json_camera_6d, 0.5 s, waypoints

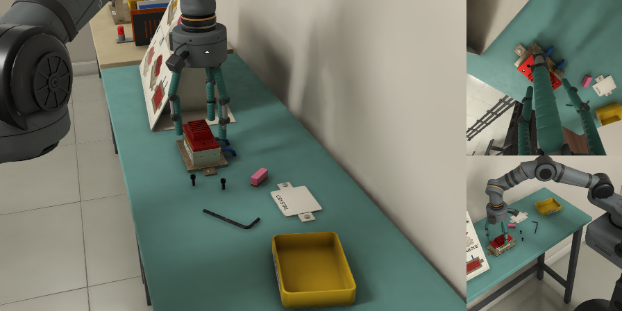R -58 -59 1105, 2 87 48, 96 -15 23, 87. Base. Camera 550, -2 -87 -49
{"arm": {"position": [-0.058, -0.059, 1.105], "rotation": [-0.276, -0.460, 0.844, 0.961, -0.152, 0.232], "gripper": 0.087}, "base": [0.000, 0.000, 0.000]}

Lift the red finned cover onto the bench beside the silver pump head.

{"arm": {"position": [-0.058, -0.051, 1.109], "rotation": [-0.276, -0.454, 0.847, 0.961, -0.154, 0.231], "gripper": 0.066}, "base": [0.000, 0.000, 0.000]}
